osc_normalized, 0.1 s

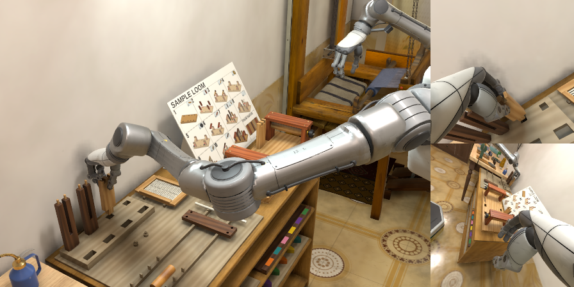R 649 -268 1003, 0 0 -100, 12 99 0, 43, tips 14 21 134, 25 80 136, 7 80 135, -11 43 71. L 678 690 899, 12 5 -99, -91 -39 -13, 11, tips 16 -36 134, 26 -64 136, 6 -63 135, -11 -44 67. Base. Camera -424 1069 1678, 71 -49 -51, -58 -82 -2

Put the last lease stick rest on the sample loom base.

[0.000, 0.000, 0.000, 0.000, 0.000, 0.000, 0.17, 0.000, 0.000, 0.000, 0.000, 0.000, 0.000, 0.000, 0.000, 0.000, 0.000, 0.000, 0.000, -0.011, -0.066, 0.121, -0.006, 0.004, 0.000, 1.00, 0.000, 0.000, 0.000, 0.000, 0.000, 0.000, 0.000, 0.000, 0.000, 0.000, 0.000, -0.011, 0.000, 0.000, 0.000]
